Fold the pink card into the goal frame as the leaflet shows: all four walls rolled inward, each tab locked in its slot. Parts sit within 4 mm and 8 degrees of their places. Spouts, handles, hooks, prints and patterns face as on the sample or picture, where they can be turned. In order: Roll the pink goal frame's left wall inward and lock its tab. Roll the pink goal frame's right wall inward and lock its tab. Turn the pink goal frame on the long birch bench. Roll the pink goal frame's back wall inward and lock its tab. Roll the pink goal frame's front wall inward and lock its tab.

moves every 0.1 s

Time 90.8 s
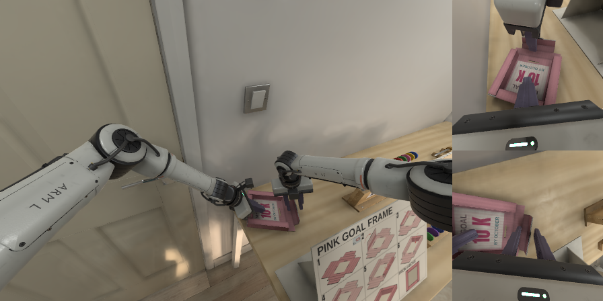C537 R571643349531595505595470489035e584545288 L539649349567572520529500404000e449545312

R513477500502500518500e544480482 Le504504499
R523488498502500516500
R525503498501500511500
R517515499500500507500
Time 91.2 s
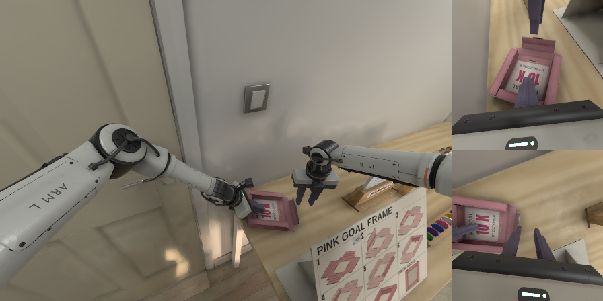C537 R579637348509599509599492488035e601540280 L538649349567572520529500404000e448545313

R496518502500500507500
R476516504501500509500
R473517504501500511500
R477520503501499513500
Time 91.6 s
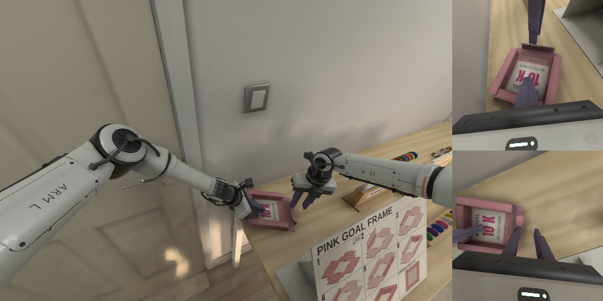C537 R572644349495599510599506488035e602547279 L539649349567572520529500404000e449545313

R481521502501500513500
R481519502501500512500
R483515502500500508500
R485507502500500503500
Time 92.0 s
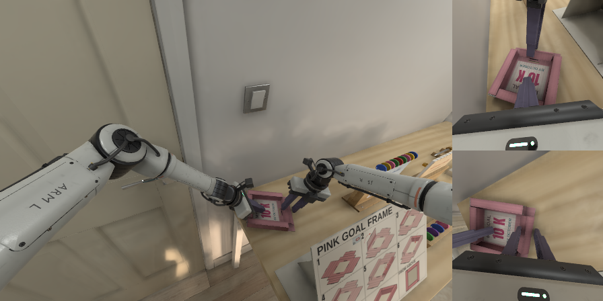C537 R564650350478597511597523489035e602554278 L538649349567572520529500404000e448545313

R488495501500500498500
R487487502499500494500
R479487502499500492497
R476493503499499492500
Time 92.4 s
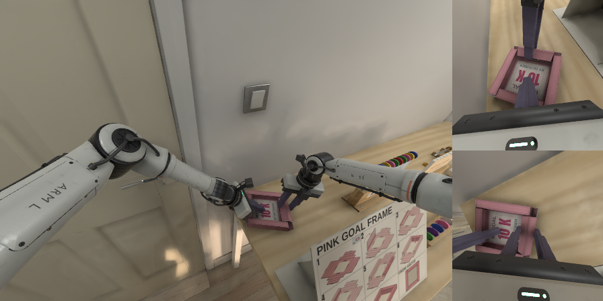C537 R560646351487599511598514488037e598549281 L538649349567572520529500404000e448545313

R487504501
R504514500
R509517499499500498500
R506514500499500494500
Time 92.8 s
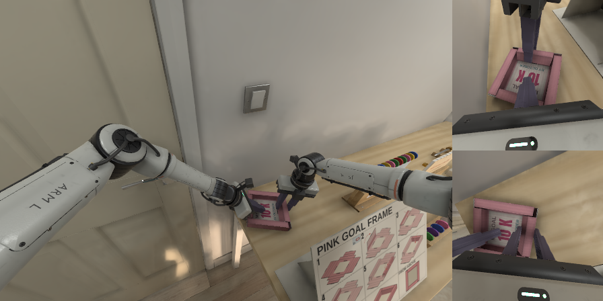C537 R559648351491599510599511489034e595550283 L538649349567572520529500404000e448545313

R502508500499500495500
hold
R502504501500500499500
R501504501500500499490
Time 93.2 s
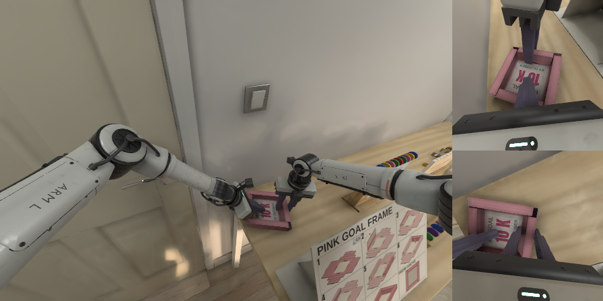C537 R560650351496599510599505489035e593551284 L538649349567572520529500404000e449545313

R501503501500500499490
R501503500500500500490
hold
R501503500499500499490
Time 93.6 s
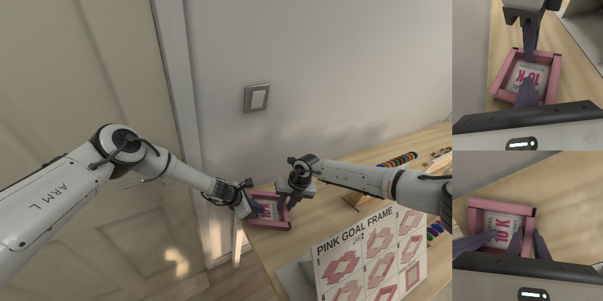C537 R560650351496599510599505489027e593550284 L538649349567572520529500404000e448545313

R500504501499500499490
hold
hold
R502503500
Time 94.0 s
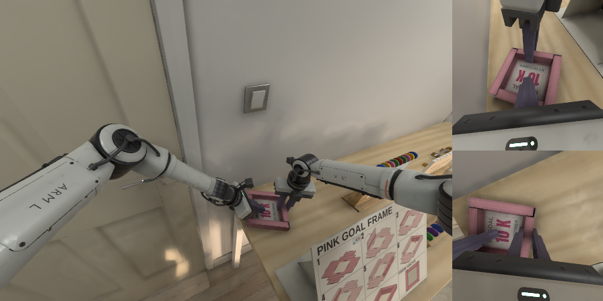C537 R560650351496599510599505489022e593550284 L539649349567572520529500404000e449545313

R499504500499500493492
R496504501498500488500
R494504501498500488500
R494503501498500492500
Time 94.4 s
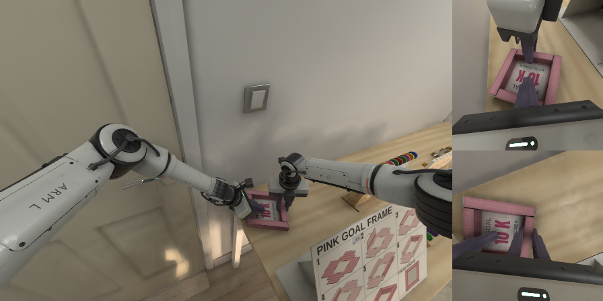C537 R559650351511599508599490488022e585550287 L538649349567572520529500404000e448545313

R494503501
hold
hold
R494503501500499499514
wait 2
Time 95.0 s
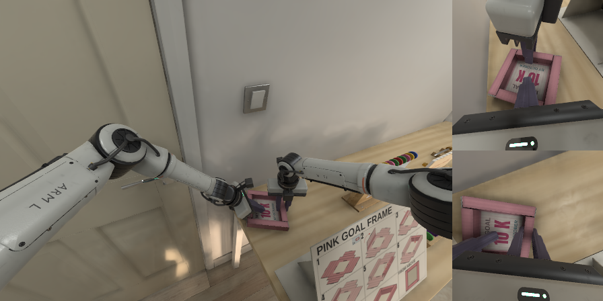C537 R559650351512599508599489489023e584550288 L538649349566572520529501404000e448545313

hold
R492505500
L498512499
R499500500500500502500
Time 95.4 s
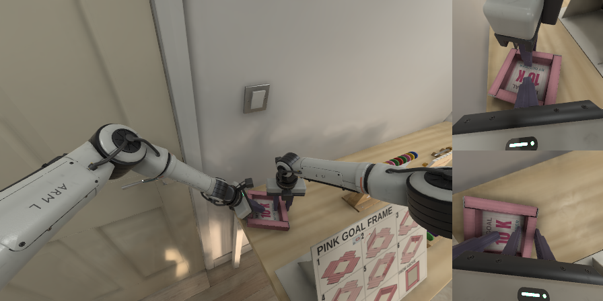C537 R558650351513599508599488489035e583549288 L538649349567572520529500404000e448545313

R503491499500501506500
R507484500500501506500
R508481501
R508487500500500501500
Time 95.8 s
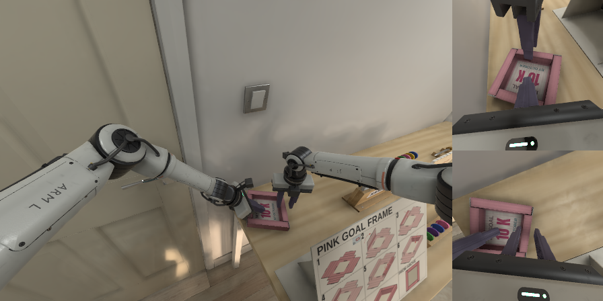C537 R560643350507599508599495488036e590546286 L538649349567572520529500404000e448545313

R511495500
R511505499
R506512500
R502513501
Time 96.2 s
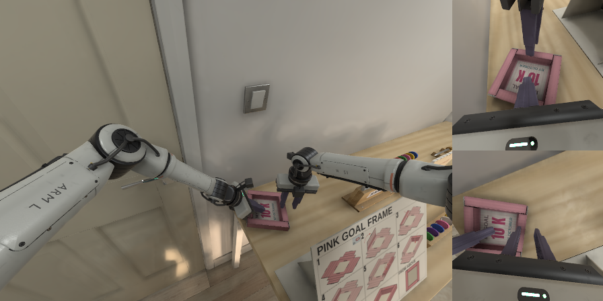C537 R564644350506599509599495488036e593546285 L538649349567572520529501404000e448545313

R501509501
hold
hold
R502497501 L498499499
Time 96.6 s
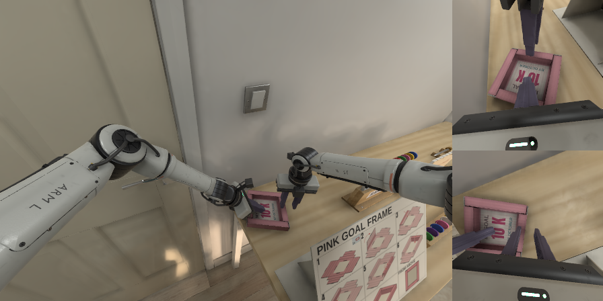C537 R564644350505599508599496488036e593546285 L538649349567572521529501404000e448545313

R504484501500500499534e504486500 L498485498499500502540
R510472502e508480498 L497468494499500501540
R516466502 L493459488499499501540
R520469502 L491461485500500500540
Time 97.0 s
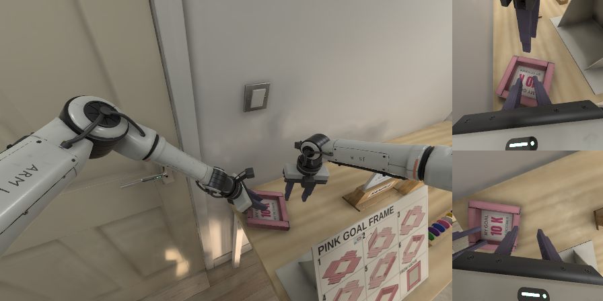C537 R568632350506599509599495488053e596538283 L536636346565573520530500404030e444533313

R520474502 L490468484500500500540
R518477502 L491472486e483478497
R516481502 L493477487e489477496
R510490501 L497488492e496489498
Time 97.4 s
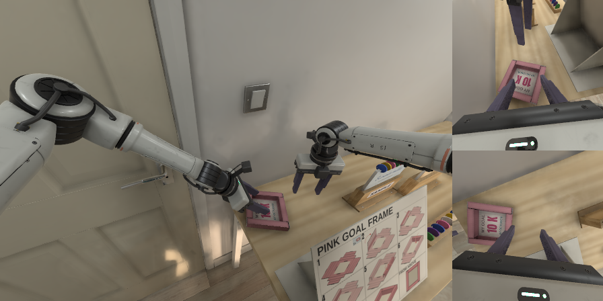C537 R577622351506599509599495488070e601533280 L532623339565573521530500405070e434524311

L499498498e498496499
Le501499500
hold
hold
hold
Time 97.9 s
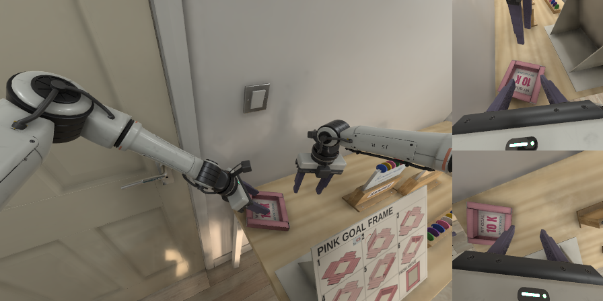C537 R577622351506599508599495488070e601533279 L532623339565573520530500404070e434523311

L500500499
R500500500 L500500499
hold
hold
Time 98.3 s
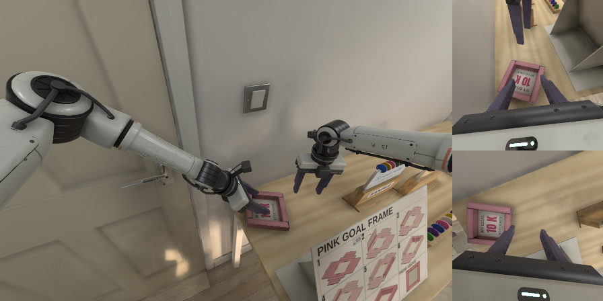C537 R577622351506599508599495488070e601533279 L532623339565573520530500404070e434524311

hold
hold
hold
hold
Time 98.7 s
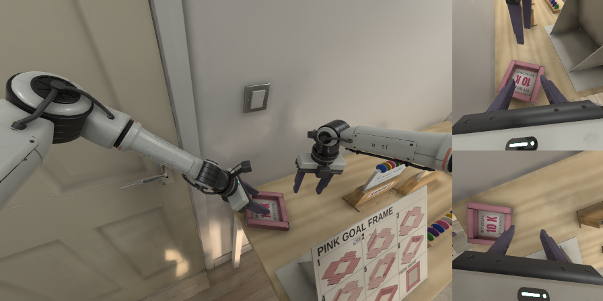C537 R577622351506599508599495488070e601533279 L532623339565573520530500404070e434524311

hold
hold
hold
hold
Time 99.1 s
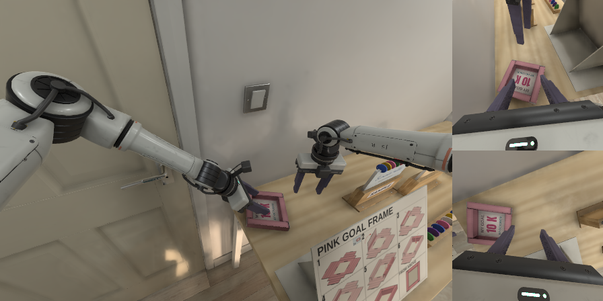C537 R577622351506599508599495488070e601533279 L532623339565573520530500404070e434524311

done
